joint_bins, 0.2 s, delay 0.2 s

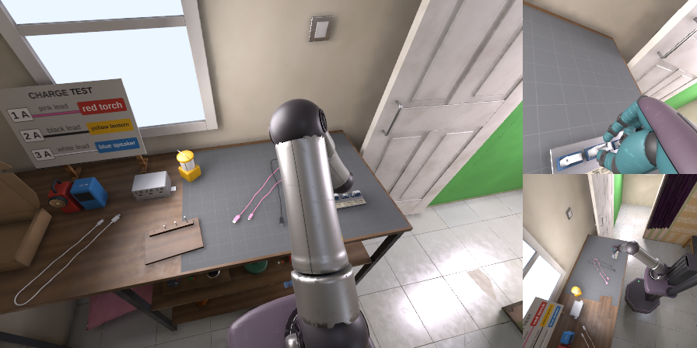R joints 4 52 -35 108 -38 -17 68, 509 -293 71, 5 -3 -100, 70 -71 6, 4, tips 15 32 125, 16 59 126, 7 43 72, -9 40 65, -21 40 58. Torso joints 704. Base. Camera 19 132 809, 65 -18 -74, -26 -97 0

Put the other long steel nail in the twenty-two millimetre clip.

129 125 129 129 126 130 128 11 128 128 128 128 128 128 128 128 128 128 128 128 128 128 128 128 128 128 128
